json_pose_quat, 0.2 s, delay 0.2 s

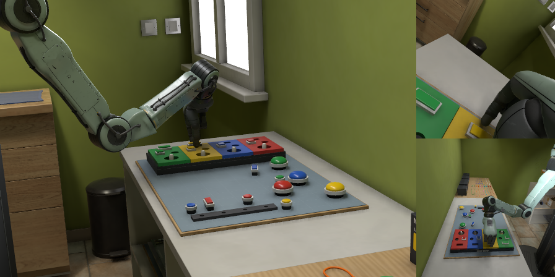R 448 428 71, 0 0 -100, -29 96 0, 17, tips 20 30 149, 20 79 150, 9 53 79, -14 50 70. Base. Camera 678 -1611 572, -9 97 -24, 100 8 -5
{"arm": {"position": [0.448, 0.428, 0.071], "rotation": [0.001, -0.148, 0.989, -0.001], "gripper": 0.017, "thumb": [0.020, 0.030, 0.149], "index": [0.020, 0.079, 0.150], "middle": [0.009, 0.053, 0.079], "ring": [-0.014, 0.050, 0.070]}, "base": [0.000, 0.000, 0.000]}

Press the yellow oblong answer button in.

{"arm": {"position": [0.449, 0.427, 0.081], "gripper": 0.015, "thumb": [0.020, 0.032, 0.149], "index": [0.020, 0.080, 0.150], "middle": [0.008, 0.053, 0.087], "ring": [-0.013, 0.049, 0.080]}}
